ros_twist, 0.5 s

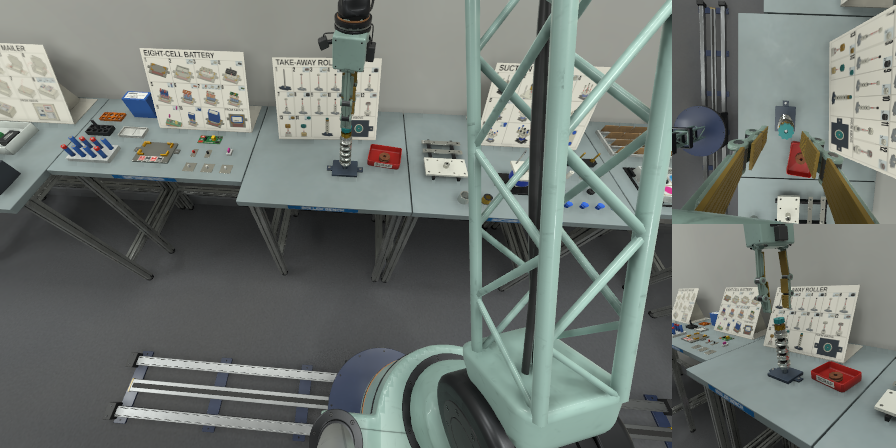R 801 234 257, 0 1 -100, 99 -11 0, 65. Camera 50 215 788, 53 4 -85, 8 -100 0

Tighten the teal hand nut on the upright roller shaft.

twist: {linear: {x: -0.078, y: -0.023, z: 0.101}, angular: {x: -0.01, y: -0.01, z: 0.00}}
gripper: {position: 0.065}
